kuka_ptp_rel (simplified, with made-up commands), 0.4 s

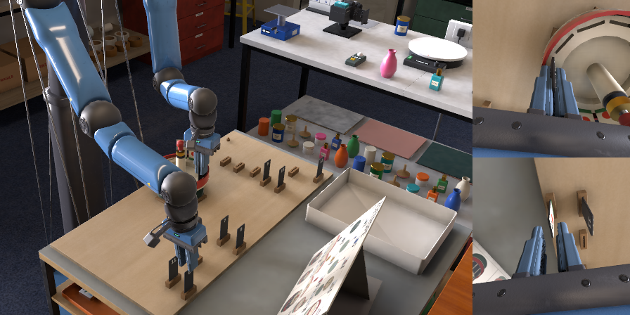R joints 12 41 51 6 -91 -102, 664 -312 121, 4 10 -99, -100 0 -4, 18. L joints -30 10 101 0 -112 129, 436 12 121, 0 1 -100, -99 -16 0, 6. Torso joints 830. Base. Camera 1314 -1081 1066, -48 69 -54, 80 60 6

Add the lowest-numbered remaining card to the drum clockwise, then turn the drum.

R: PTP_REL {A1 0.03, A2 0.05, A3 -0.11, A4 0.02, A5 0.05, A6 -0.03}
L: PTP_REL {A1 2.52, A2 -2.92, A3 3.88, A4 0.24, A5 -0.92, A6 18.76}
L: GRIP(0.3)
